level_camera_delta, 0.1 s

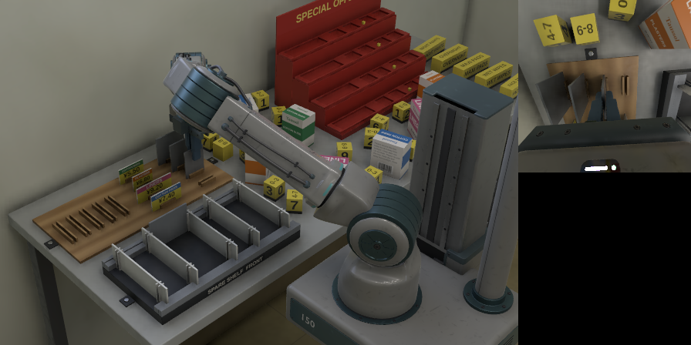R -148 1055 1543, 0 100 0, 69 0 -72, 3. Base. Camera 1115, 0 58 81, 100 0 0

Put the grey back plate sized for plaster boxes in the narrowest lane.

R500486500500500500497 B500500500
